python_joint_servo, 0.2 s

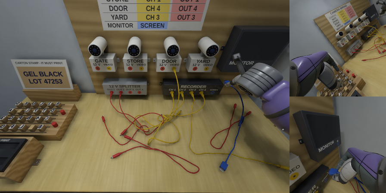R joints 68 58 -37 111 16 -88 121, 600 -375 200, 64 9 -76, 23 -97 8, 7, tips 15 30 125, 16 59 126, 6 45 63, -10 42 56. L joints -25 57 67 113 107 -55 -37, 381 460 222, 35 -14 -93, -86 35 -38, 17, tips 15 -24 124, 16 -69 125, 6 -43 74, -10 -40 66. Torso joints 408. Base. Head 0 43. Camera 177 0 515, 74 0 -68, 0 -100 0
right.servo_j([1.181, 1.014, -0.646, 1.939, 0.273, -1.529, 2.113])
right.gripper.move(0.007)
right.move_thumb(0.015, 0.030, 0.125)
right.move_index(0.016, 0.059, 0.126)
right.move_middle(0.006, 0.045, 0.063)
right.move_ring(-0.010, 0.042, 0.056)
left.servo_j([-0.434, 0.989, 1.176, 1.969, 1.876, -0.967, -0.646])
left.gripper.move(0.017)
left.move_thumb(0.015, -0.024, 0.124)
left.move_index(0.016, -0.069, 0.125)
left.move_middle(0.006, -0.043, 0.074)
left.move_ring(-0.010, -0.040, 0.066)
torso.move(0.408)
base.move(0.000, 0.000, 0.000)
head.move(-0.001, 0.742)

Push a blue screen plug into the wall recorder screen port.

right.servo_j([1.182, 0.871, -0.752, 1.776, 0.090, -1.602, 2.256])
right.gripper.move(0.001)
right.move_thumb(0.017, 0.052, 0.117)
right.move_index(0.019, 0.039, 0.118)
right.move_ring(-0.011, 0.042, 0.057)
left.servo_j([-0.434, 0.989, 1.178, 1.969, 1.878, -0.968, -0.646])
left.move_thumb(0.015, -0.025, 0.124)
left.move_index(0.015, -0.069, 0.125)
left.move_ring(-0.010, -0.040, 0.067)
